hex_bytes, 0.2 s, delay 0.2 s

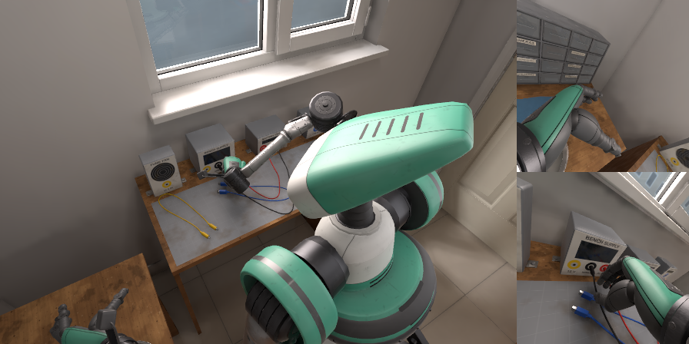R -104 820 756, -20 94 29, 2 -29 96, 15, tips 15 33 124, 21 62 125, 4 63 125, -12 63 122, -28 65 110. L -327 643 235, -25 46 85, 95 -5 30, 96, tips 15 12 123, 21 -106 124, 4 -106 125, -13 -107 122, -28 -104 102. Base. Camera 1648, 1 73 69, 100 -2 0

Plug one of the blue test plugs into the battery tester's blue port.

7FA7F9869800800800D23800800800800800800800800800800800800800800800800800800800800800000800800800800800800800800800800800800800800800800800800
